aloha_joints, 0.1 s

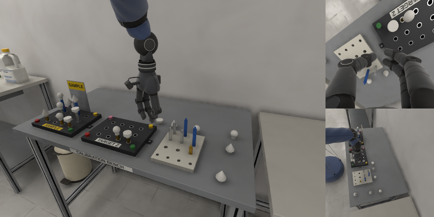R joints -23 128 15 119 -60 25 81, 611 -500 135, 0 2 -100, 54 84 1, 16, tips 0 -19 176, 15 20 177, -15 19 178. Torso joints 603. Base. Camera 101 -799 462, 81 38 -45, 42 -91 -2
[-0.396, 2.240, 0.254, 2.072, -1.052, 0.429, 1.407, 0.10, 0.000, -0.019, 0.176, 0.015, 0.020, 0.177, -0.015, 0.019, 0.178, 0.603, 0.000, 0.000, 0.000]

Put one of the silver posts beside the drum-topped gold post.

[-0.407, 2.232, 0.204, 1.987, -1.046, 0.433, 1.236, 0.12, 0.000, -0.021, 0.176, 0.015, 0.020, 0.178, -0.015, 0.020, 0.178, 0.603, 0.000, 0.000, 0.000]
